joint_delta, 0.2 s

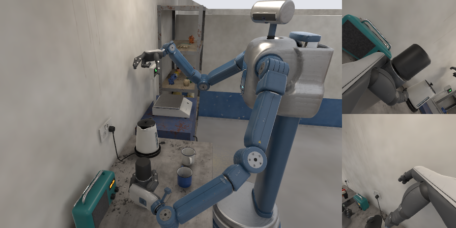R joints 48 18 -20 101 60 -69 35, 816 -2 510, 1 76 -64, 93 23 29, 136, tips 21 -14 175, 33 146 178, 9 147 178, -14 57 94, -31 56 85. L joints 14 43 5 45 137 -78 -20, 678 601 143, 17 -99 -1, -99 -17 -4, 36, tips 22 -20 176, 30 -81 178, 6 -74 178, -17 -78 173, -39 -126 155. Torso joints 577. Camera 406 1387 869, 15 -89 -44, -98 -17 0

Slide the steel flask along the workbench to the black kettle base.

R527483454519445447573494t500506501i500496500m500496500r500500500l500500500 L499500501501500501500464t505440481i498530486m501511492r500503500l500501500
